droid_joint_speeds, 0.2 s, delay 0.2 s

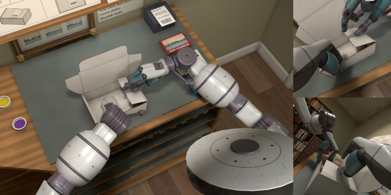R joints 54 29 -26 92 115 -62 -73, 708 -24 950, 11 75 -65, 1 66 75, 20, tips 21 31 153, 22 88 155, 8 54 93. L joints 68 42 -59 123 28 -83 66, 646 79 874, 0 -9 -100, -100 2 0, 0, tips 21 -49 152, 28 -67 154, 5 -67 154. Torso joints 462. Base. Camera -50 345 2261, 45 -26 -85, -46 -89 3

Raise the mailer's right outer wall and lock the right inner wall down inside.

[0.02, 0.21, 0.02, 0.01, 0.09, -0.10, -0.01, 0.81, 0.003, -0.006, 0.000, 0.000, 0.000, 0.000, 0.000, 0.000, 0.000, -0.01, 0.00, 0.00, 0.00, 0.00, 0.00, 0.00, 1.00, 0.000, 0.000, 0.000, 0.000, 0.000, 0.000, 0.000, 0.000, 0.000, 0.002, 0.000, 0.000, 0.00]
